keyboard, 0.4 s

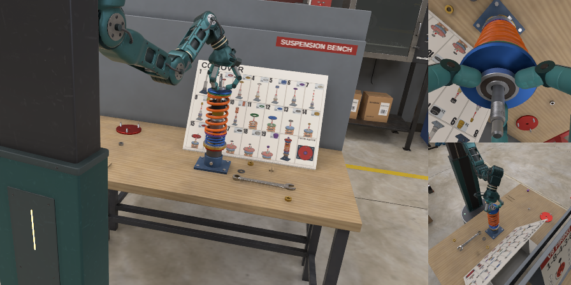R 53 378 1466, 0 100 0, -100 0 -8, 38, tips 0 -29 136, 23 13 136, -23 13 136. Base. Camera 692, 3 37 93, 100 -9 0

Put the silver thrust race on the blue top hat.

> z5 thumb 0 -6 2 index 5 5 2 middle -5 5 2
